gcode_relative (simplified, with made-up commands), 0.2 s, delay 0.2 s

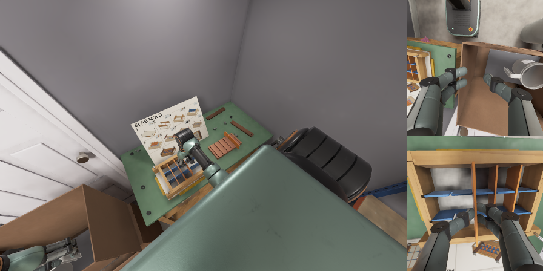R 449 -186 948, 0 10 -99, 4 99 10, 0, tips 0 -7 145, 12 8 146, -12 8 147. L 337 311 1141, 0 -13 -99, -2 99 -13, 28, tips 0 23 145, 12 -22 146, -12 -22 146. Base. Camera 110 -45 1687, 46 -38 -80, -63 -77 0

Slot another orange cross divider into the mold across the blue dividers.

T1 G91 G1 X0.0 Y0.1 Z-9.5
T2 G91 G1 X0.0 Y0.0 Z0.0 A0.0 B0.0 C0.0 S27.6
